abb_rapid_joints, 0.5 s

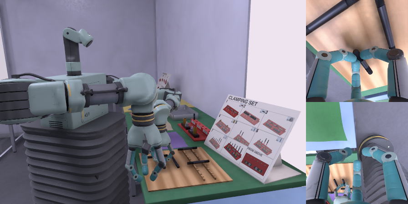R joints 109 53 -105 104 -113 106 20, 481 -302 160, 1 0 -100, -100 8 -1, 25, tips 0 -21 147, 18 11 147, -18 10 147. L joints 78 20 -89 112 115 -112 -19, 410 33 20, 0 0 -100, 85 53 0, 7, tips 0 15 132, 6 -7 131, -7 -7 131. Torso joints 304. Base. Camera 707 -835 486, -34 92 -20, 94 34 -3
T_ROB_R: MoveAbsJ [109.5,53.3,-104.7,104.1,-112.8,106.4,19.7], vmax, fine, tool0;
T_ROB_R: g_MoveTo 25.5;
T_ROB_R: Set_thumb [0.0,-20.5,146.9];
T_ROB_R: Set_index [18.0,10.5,146.6];
T_ROB_R: Set_middle [-18.1,10.3,146.6];
T_ROB_L: MoveAbsJ [78.3,19.7,-88.9,112.3,115.0,-112.0,-19.0], vmax, fine, tool0;
T_ROB_L: g_MoveTo 6.6;
T_ROB_L: Set_thumb [0.0,15.4,132.0];
T_ROB_L: Set_index [5.6,-6.6,131.0];
T_ROB_L: Set_middle [-6.9,-7.0,130.5];
Set_torso [303.6];
Set_base [0.0,0.0,0.0];

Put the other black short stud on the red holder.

T_ROB_R: g_MoveTo 25.9;
T_ROB_R: Set_thumb [0.0,-20.6,146.9];
T_ROB_R: Set_index [18.7,10.4,146.5];
T_ROB_R: Set_middle [-18.2,10.3,146.6];
T_ROB_L: MoveAbsJ [81.2,19.8,-88.8,113.2,118.0,-112.1,-18.1], vmax, fine, tool0;
T_ROB_L: g_MoveTo 0.0;
T_ROB_L: Set_thumb [0.0,6.8,127.0];
T_ROB_L: Set_index [-2.3,1.5,123.5];
T_ROB_L: Set_middle [-0.6,-0.4,124.2];
Set_base [-0.1,-0.1,0.0];
